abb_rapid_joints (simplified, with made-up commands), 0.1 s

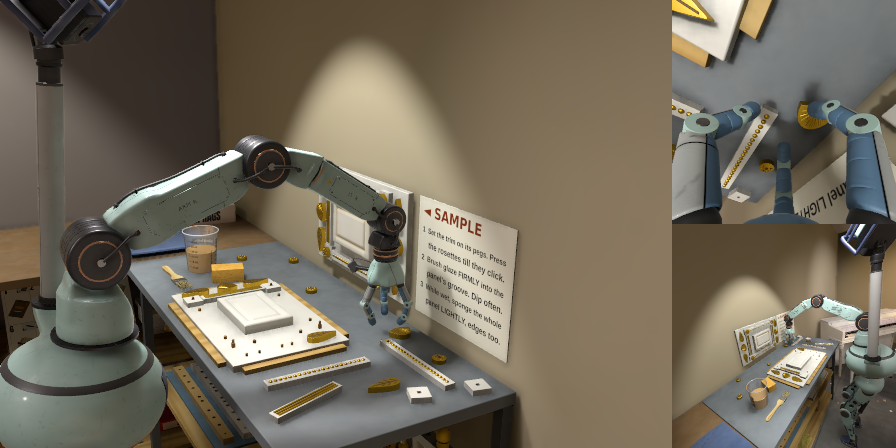R joints 1 56 63 0 55 -3, 654 -16 66, 3 0 -100, 100 3 3, 60, tips 0 -38 147, 33 19 147, -33 18 147. Torso joints 316. Base. Camera -228 -1352 755, 47 84 -27, 88 -48 1
MoveAbsJ [1.3,56.2,62.5,-0.1,54.9,-3.2], v10, fine, tool0;
g_MoveTo 59.6;
Set_thumb [0.0,-38.0,146.7];
Set_index [33.0,19.0,146.8];
Set_middle [-32.6,18.4,147.1];
Set_torso [316.4];
Set_base [0.0,0.0,0.0];

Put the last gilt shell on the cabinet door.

MoveAbsJ [1.2,56.2,62.5,-0.1,54.9,-3.1], v80, fine, tool0;
g_MoveTo 59.5;
Set_thumb [0.0,-37.3,146.5];
Set_index [33.1,19.0,146.8];
Set_middle [-32.7,18.4,147.0];
Set_base [0.0,-10.3,0.0];
